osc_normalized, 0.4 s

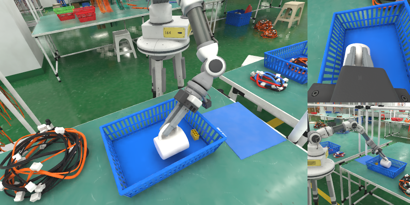R 684 216 114, 65 -46 -61, -71 -66 -25, 14. Camera 1003 325 510, -71 -31 -64, -33 94 -8

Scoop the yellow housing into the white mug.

[-0.187, 0.265, 0.032, -0.385, -0.201, -0.057, 1.00]
